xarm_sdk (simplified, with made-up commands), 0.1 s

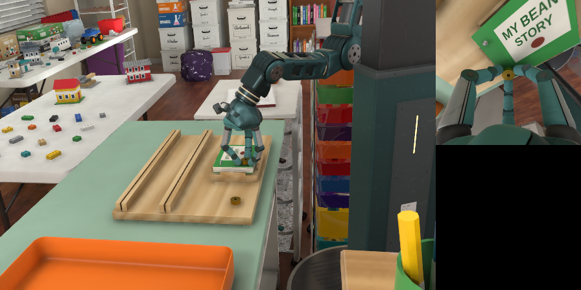R -58 407 842, 0 0 -100, 2 -100 0, 22, tips 0 -20 153, 17 10 153, -16 9 153. Base. Camera -1093 685 1340, 90 -18 -39, -23 -97 -8
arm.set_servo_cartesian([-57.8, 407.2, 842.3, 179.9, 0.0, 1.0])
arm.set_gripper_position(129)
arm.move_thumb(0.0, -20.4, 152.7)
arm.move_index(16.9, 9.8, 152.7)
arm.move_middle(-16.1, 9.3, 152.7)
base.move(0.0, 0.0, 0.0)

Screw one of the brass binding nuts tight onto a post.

arm.set_servo_cartesian([-57.8, 407.3, 842.3, 179.8, 0.0, -4.4])
arm.set_gripper_position(32)
arm.move_thumb(0.0, -13.2, 149.1)
arm.move_index(8.9, 4.7, 147.7)
arm.move_middle(-8.1, 4.3, 147.6)
base.move(0.1, 0.0, 0.0)
